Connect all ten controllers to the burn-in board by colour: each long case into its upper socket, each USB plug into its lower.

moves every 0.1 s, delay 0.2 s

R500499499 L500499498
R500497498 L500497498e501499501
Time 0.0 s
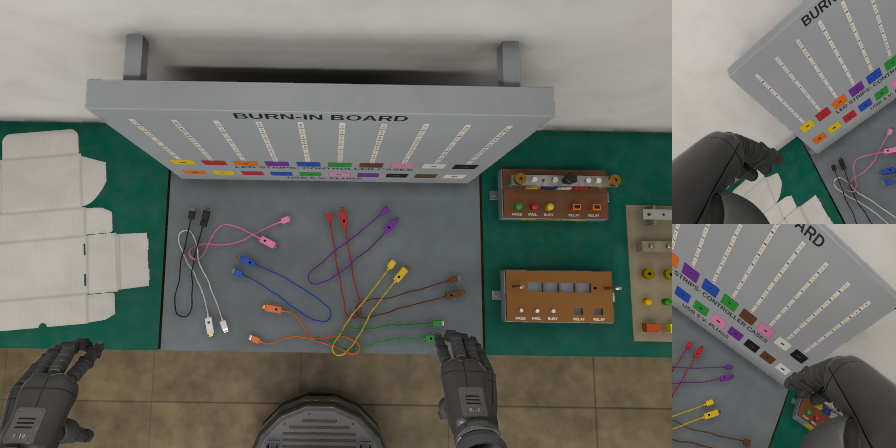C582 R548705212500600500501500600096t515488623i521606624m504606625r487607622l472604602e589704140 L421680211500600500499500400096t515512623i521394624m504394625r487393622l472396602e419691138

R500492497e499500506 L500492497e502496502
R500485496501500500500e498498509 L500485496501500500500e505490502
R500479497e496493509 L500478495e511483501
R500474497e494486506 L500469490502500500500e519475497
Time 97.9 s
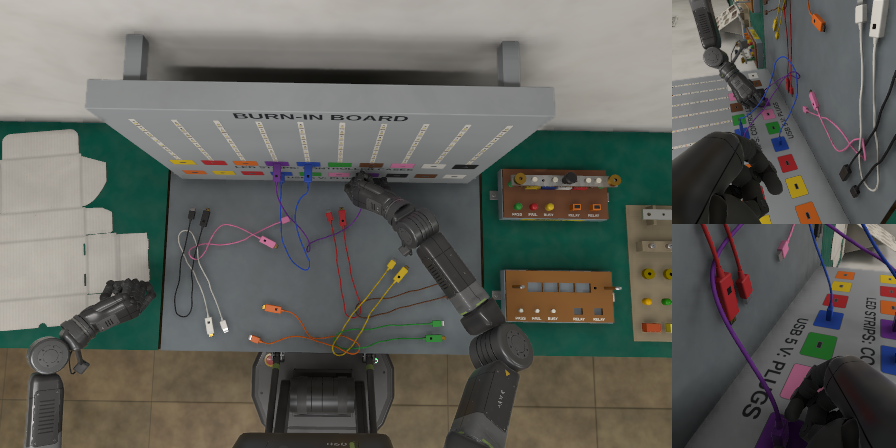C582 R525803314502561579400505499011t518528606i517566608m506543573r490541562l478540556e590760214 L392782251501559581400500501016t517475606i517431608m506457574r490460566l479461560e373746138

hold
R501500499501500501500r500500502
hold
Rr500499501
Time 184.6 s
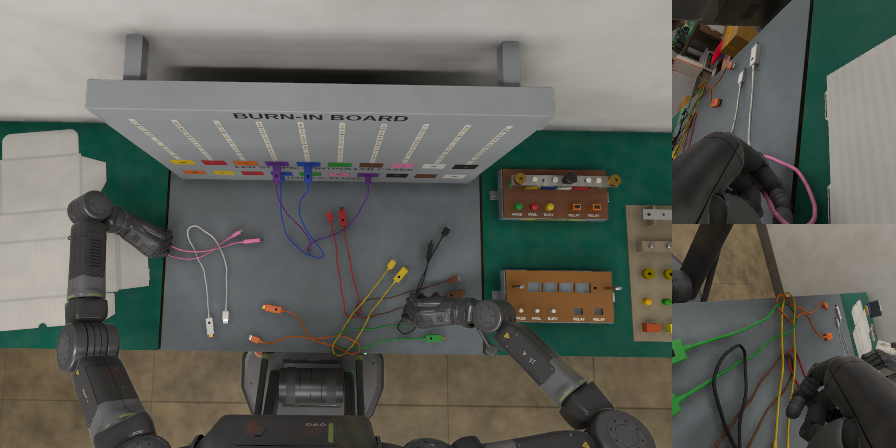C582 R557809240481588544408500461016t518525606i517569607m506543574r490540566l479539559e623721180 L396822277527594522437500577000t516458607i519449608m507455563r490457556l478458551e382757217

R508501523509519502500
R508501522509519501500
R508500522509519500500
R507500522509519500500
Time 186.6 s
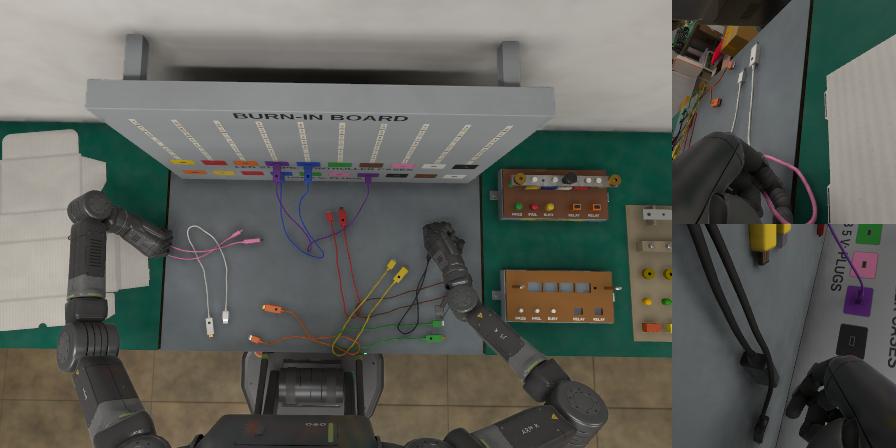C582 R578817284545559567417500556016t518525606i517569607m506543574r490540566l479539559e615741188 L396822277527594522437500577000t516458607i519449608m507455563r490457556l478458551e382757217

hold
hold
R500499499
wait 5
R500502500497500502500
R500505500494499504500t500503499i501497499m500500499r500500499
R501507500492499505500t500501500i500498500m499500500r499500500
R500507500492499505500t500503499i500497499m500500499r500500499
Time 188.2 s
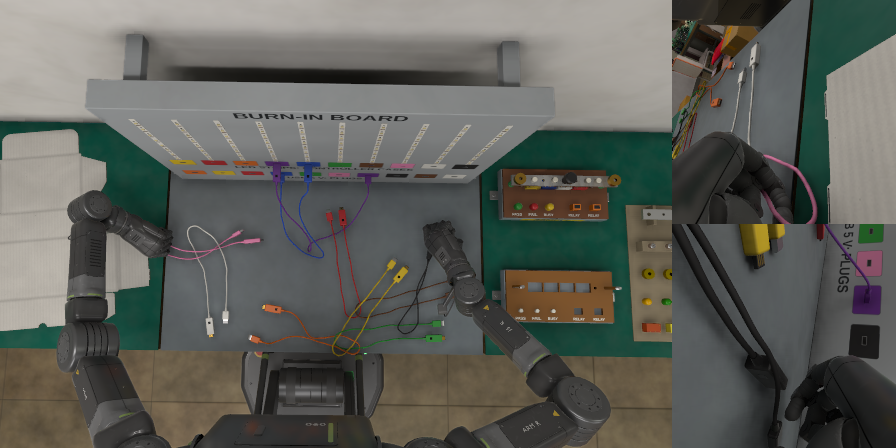C582 R577820284540569561417500555012t518528606i517567607m506543574r490540566l479539559e615739191 L396822277527594522437500577000t516458607i519449608m507455563r490457556l478458551e382757217

hold
R500503499499500500500t500504500i500496500
R500507499t500505500i500495500
R500507500i500495500
Ri501495500
R500501499i501495500
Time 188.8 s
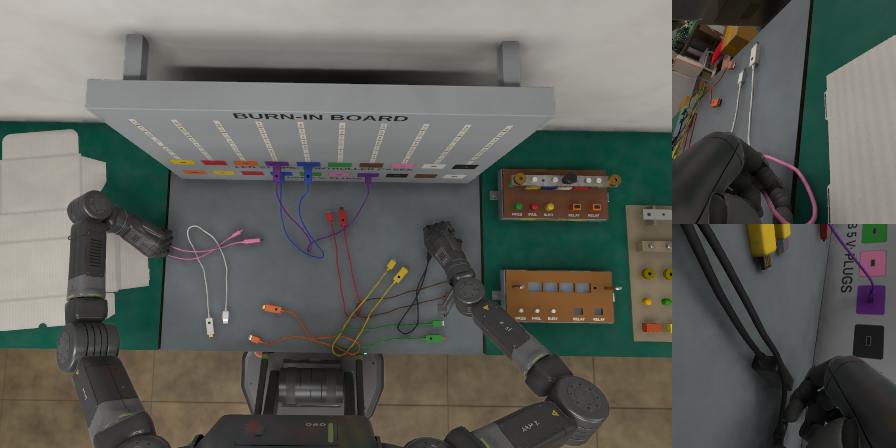C582 R577822283540569560417501555009t518530607i518564608m506543574r490540567l479539559e615740191 L396822277527594522437500577000t516458607i519449608m507455563r490457556l478458551e382757217

Rt501502500i501495500
Rt500499499i500499499
Rt500502498i500497498m500500499r500500498
Rt501505497i501495497m500500497r500500497l500500497
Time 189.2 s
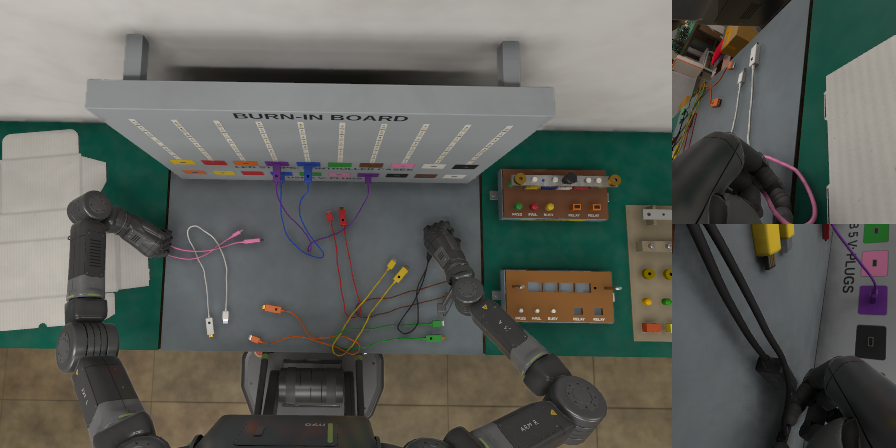C582 R577822284540569560417500555005t517532607i518560608m506543574r490540567l479539559e615741191 L396822277527594522437500577000t516458607i519449608m507455563r490457556l478458551e382757217

Rt501506497i501494497r500500497
Rm500500497r500500497
Rt500506498i501493497m500500497r500500497l501501498
Rm500500497r500500497l501501498
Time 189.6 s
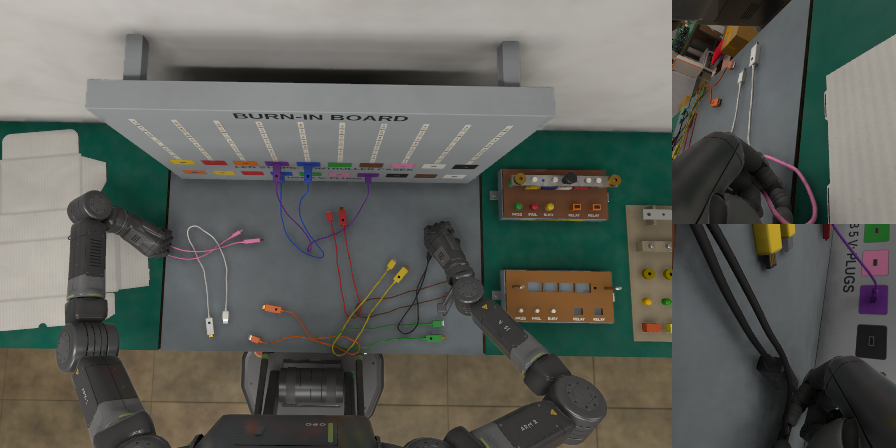C582 R577822284540569560417500555004t518533606i518560607m506543572r490540564l479540557e615741191 L396822277527594522437500577000t516458607i519449608m507455563r490457556l478458551e382757217

Rm500500497r500500497l501501498
Rm500500497r500500497l500500498
hold
Rm500500497r500501497l500500498
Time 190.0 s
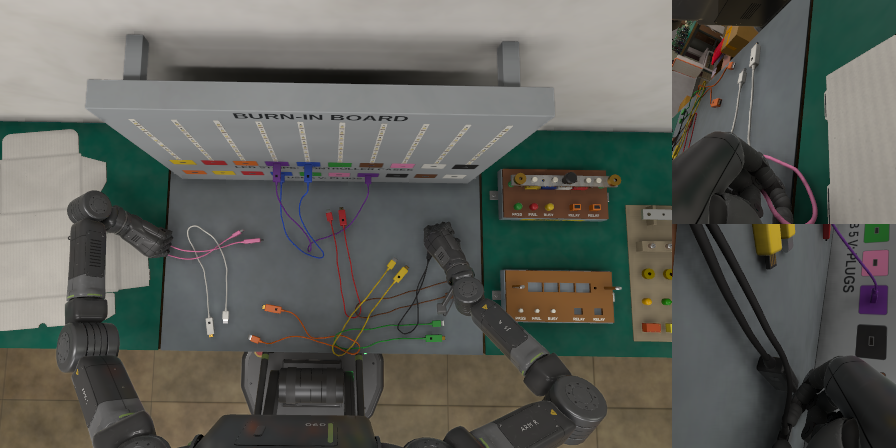C582 R577822284540569560417500555003t517533606i518560608m506543568r490540560l479541554e615741191 L396822277527594522437500578000t516458607i519449608m507455563r490457556l478458551e382757217

hold
hold
Rm500501498r499501499l500501499
hold
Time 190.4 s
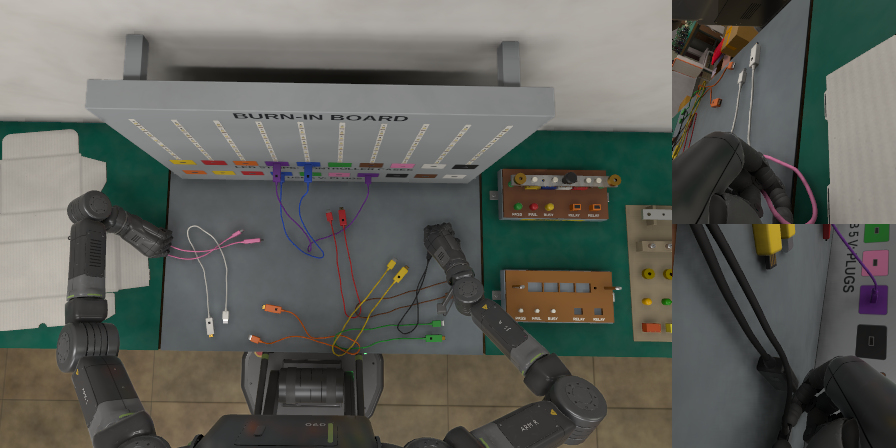C582 R577822284540569560417500555003t517533606i518560608m506543565r490541557l479541552e615741191 L396822277527594522437500577000t516458607i519449608m507455563r490457556l478458551e382757217

R500497499t501510495i502488494m500501500r500502500
R500491499t502516491i504483490r500501500
R500483499t502515492i503484491m500501500
R500477500501499500500t501510495i502488494m500501499r500501499
R496473501501497500500t501507497i502491496
R491469504502494499500m500500499
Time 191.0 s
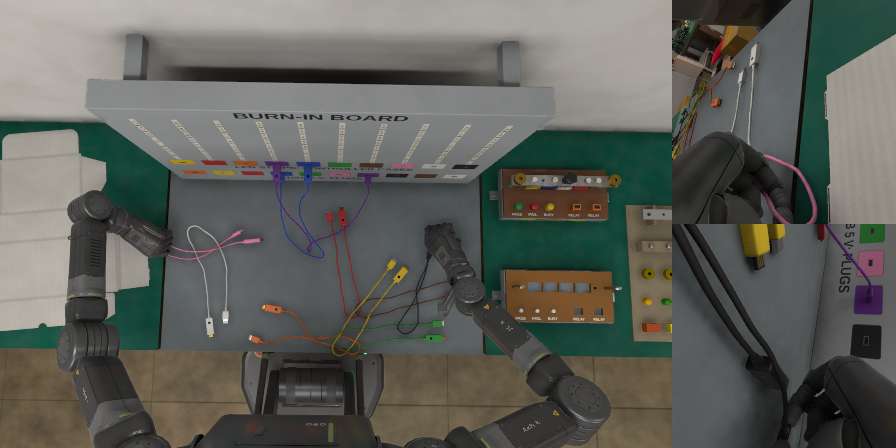C582 R577819284540569560417501555004t518533606i518560608m506545564r490543557l478542551e616738191 L396822277527594522437500577000t516458607i519449608m507455563r490457556l478458551e382757217

R481470507504490499500i502491495
R472475511505487498500
R464482515506484498500
R460489517507482498500
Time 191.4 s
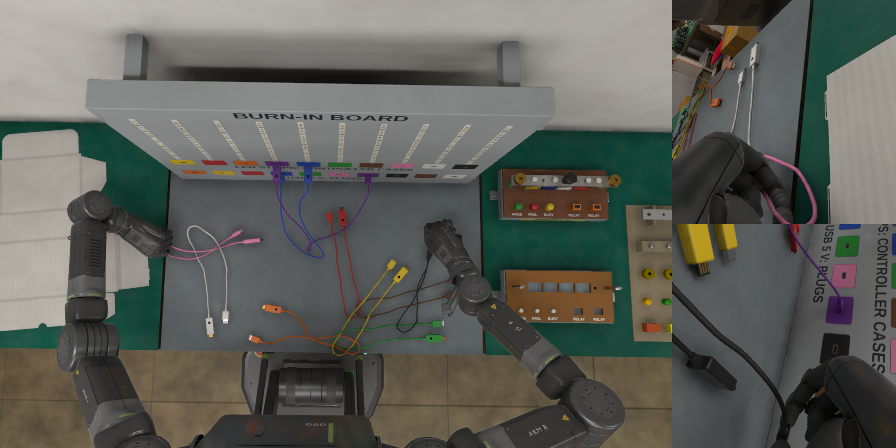C582 R574808285536567565413500549004t518533606i519559608m506545562r490543556l478542551e618732191 L396822277527594522437500577000t516458607i519449608m507455563r490457556l478458551e382757217

R459494518508481499500
R460496519508481499500
R464497520507483500500
R469498521506486500500t500507496
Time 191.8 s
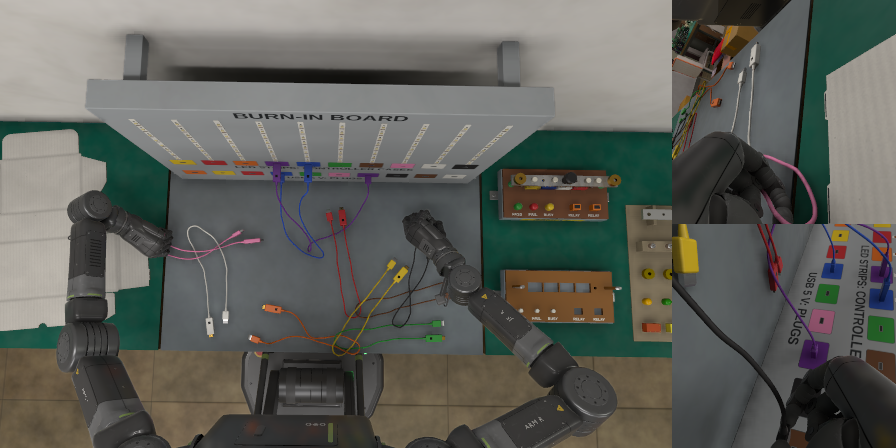C582 R558803292521560577404499527004t518533606i519559608m506545562r490543556l478542551e615735197 L396822277527594522437500577000t516458607i519449608m507455563r490457556l478458551e382757217

R477499522505489500500
R485500523504491500500
R492501521502494500500
R497501517
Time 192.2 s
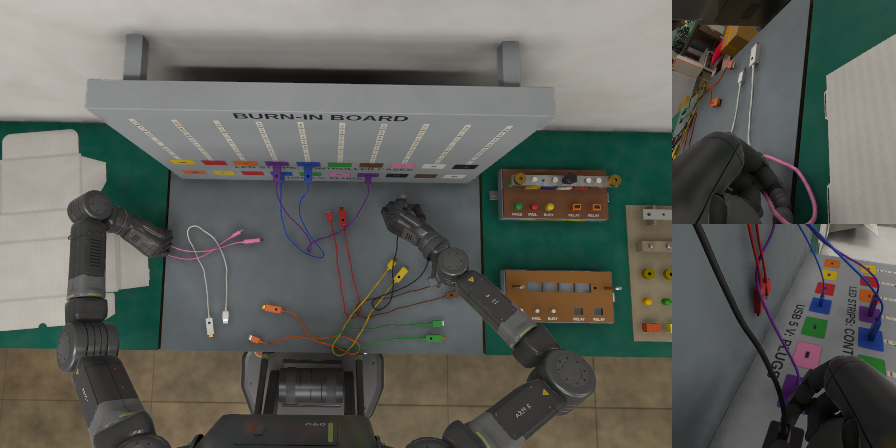C582 R545802301505553585400498507004t518533606i519559608m506545562r490543556l478542551e610741204 L396822277527594522437500577000t516458607i519449608m507455563r490457556l478458551e382757217

R500501512
hold
R500499501
hold
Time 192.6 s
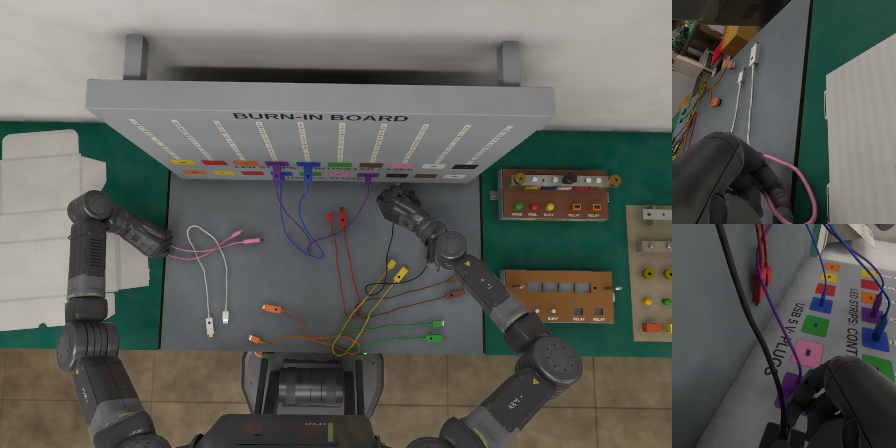C582 R543803308500551586400498502004t518533606i519559608m506545562r490543556l478542551e606743209 L396822277527594521437500577000t516458607i519449608m507455563r490457556l478458551e382757217

hold
hold
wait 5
R500499501499499499500
R499499504498499499500
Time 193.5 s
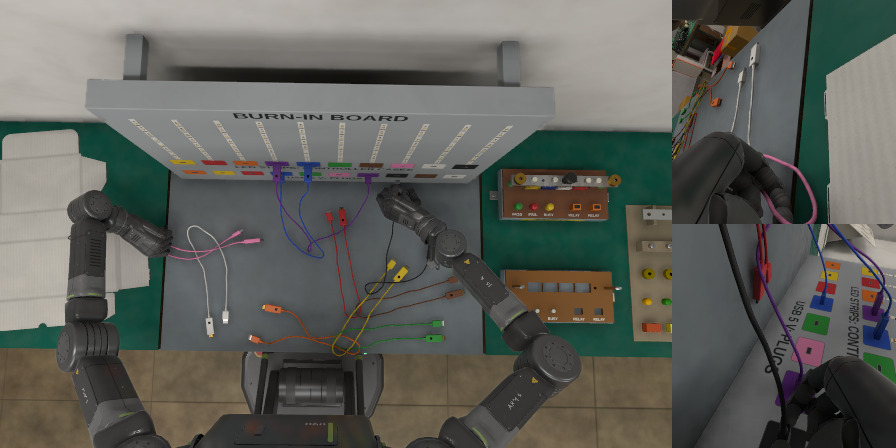C582 R543803309501551586400497502004t518533606i519559608m506545562r490543556l478542551e605743210 L396822277527594522437500578000t516458607i519449608m507455563r490457556l478458551e382757217

R499498505497499498500
R499499505497499498500
R500498504
R500499503499500499500
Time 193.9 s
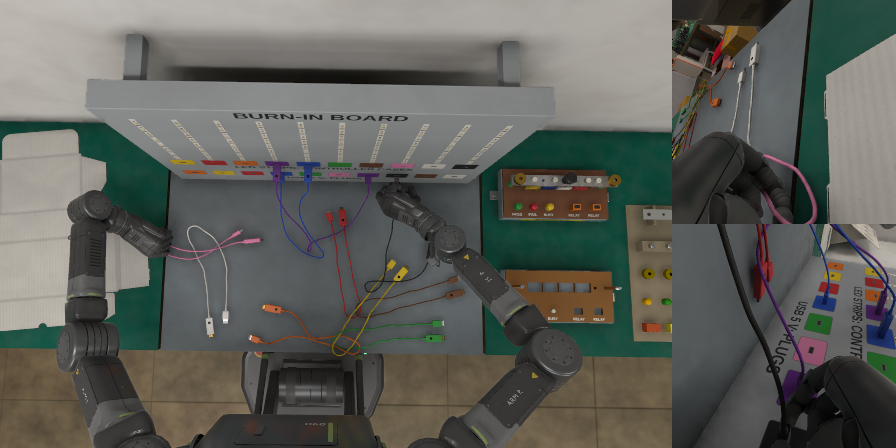C582 R542803310500554584400499501004t518533606i519559608m506545562r490543556l478542551e605741213 L396822277527594521437500577000t516458607i519449608m507455563r490457556l478458551e382757217

R500499503499500497500
R500499503499500494500
R499499503499500492500
R499498504499499491500t501509496i502489494
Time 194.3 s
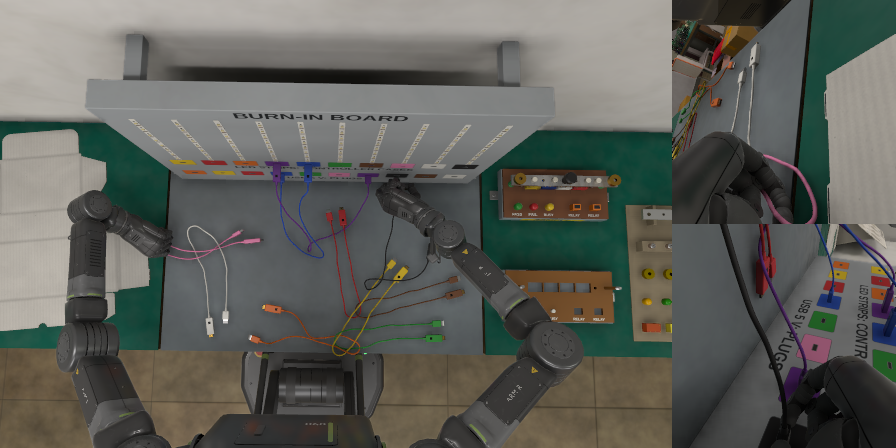C582 R543804312502555583400503501004t518533606i519559608m506545562r490543556l478542551e604738216 L396822277527594522437500578000t516458607i519449608m507455563r490457556l478458551e382757217

R500498504499499499500t500511495i502488492
R501498504498500506500t500513494i502486491
R501498503493500506500t500515492i502485490
R501496504491500500500t501517491i503484489
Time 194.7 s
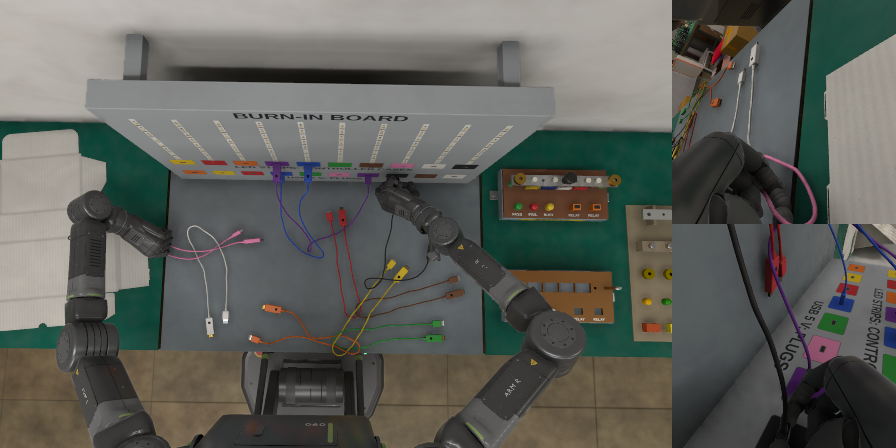C582 R542803313504556582400508500004t519533607i519559608m506545562r490543556l478542551e603731222 L396822277527594522437500578000t516458607i519449608m507455563r490457556l478458551e382757217

R500498504497500498500i501483489
R500500503507500498500
R500503503513500499500
R501502503513500500500
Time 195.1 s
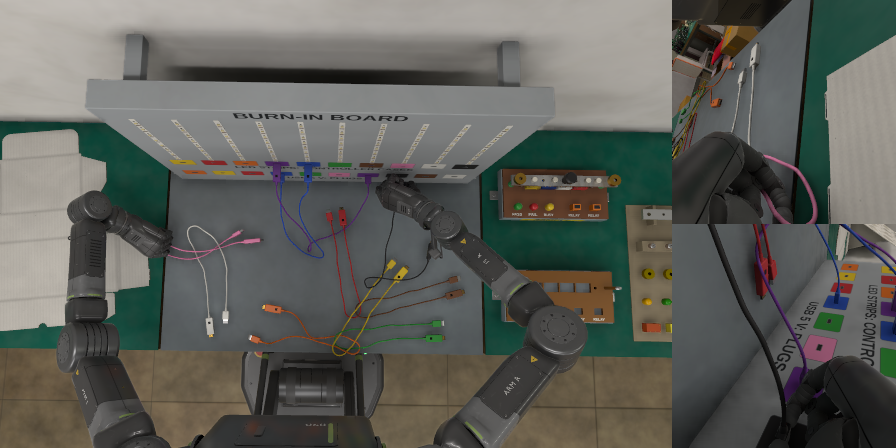C582 R542803313503561579400507499004t520532606i519559607m506545562r490543556l478542551e602727224 L396822277527594522437500578000t516458607i519449608m507455563r490457556l478458551e382757217

R501500504504500500500
R501498505494500500500
R500496506488500500500
R500496506488501500500
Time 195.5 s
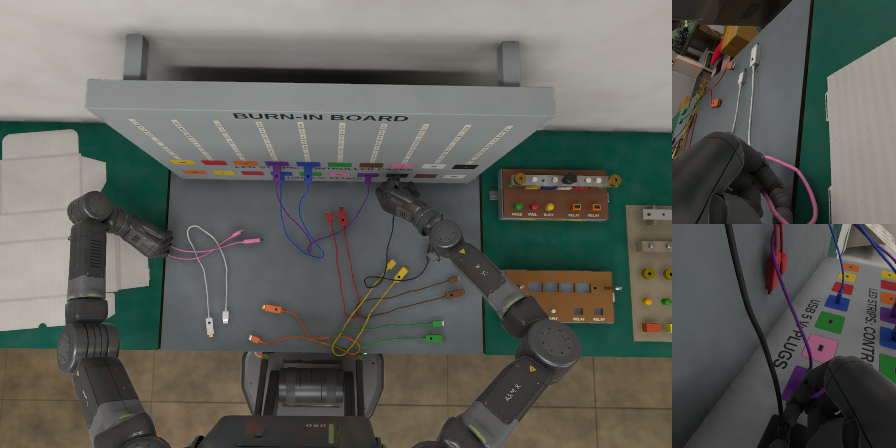C582 R542804313503553585400507499004t519532607i519559607m506545562r490543556l478542551e603738218 L396822277527594522437500577000t516458607i519449608m507455563r490457556l478458551e382757217

R501498506496501500500
R500500506506500500500
R501502505513500500500
R501502505513500500500
